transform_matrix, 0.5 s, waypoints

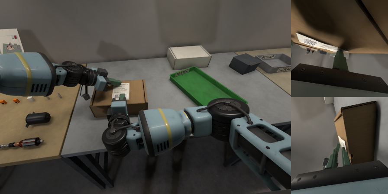R 550 55 109, 98 -1 -20, -20 0 -98, 14. L 667 81 99, 40 -72 -57, 88 48 1, 0. Base. Head -5 46. Camera 176 -6 499, 69 -6 -72, -9 -100 0
right matrix: -0.013 -0.203 0.979 0.550 -1.000 -0.002 -0.013 0.055 0.005 -0.979 -0.203 0.109; gripper: 0.014
left matrix: -0.269 0.877 0.398 0.667 0.503 0.481 -0.718 0.081 -0.821 0.007 -0.570 0.099; gripper: 0.000
base: 0.000 0.000 0.000
head: -0.088 0.804

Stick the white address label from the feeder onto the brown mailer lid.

right matrix: -0.015 -0.203 0.979 0.561 -1.000 -0.003 -0.016 -0.014 0.006 -0.979 -0.203 0.094
left matrix: -0.276 0.878 0.392 0.635 0.511 0.479 -0.714 0.077 -0.814 0.004 -0.581 0.091
